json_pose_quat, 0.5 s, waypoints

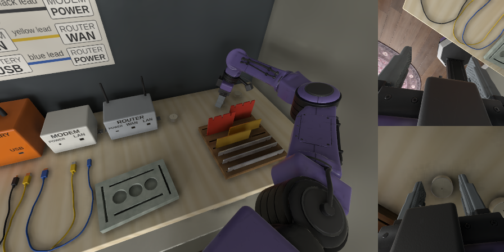R 516 -618 27, 19 9 -98, 46 -89 1, 58. L 511 297 334, 0 0 -100, 0 -100 0, 94. Base. Head -42 46. Camera 110 -54 556, 52 -47 -72, -67 -74 0
{"right": {"position": [0.516, -0.618, 0.027], "rotation": [0.022, -0.967, -0.234, -0.102], "gripper": 0.058}, "left": {"position": [0.511, 0.297, 0.334], "rotation": [0.000, -1.000, 0.000, 0.000], "gripper": 0.094}, "base": [0.000, 0.000, 0.000], "head": [-0.733, 0.802]}

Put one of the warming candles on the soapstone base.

{"right": {"position": [0.516, -0.619, 0.021], "rotation": [0.024, -0.966, -0.234, -0.106], "gripper": 0.033}, "base": [0.000, 0.000, 0.001]}
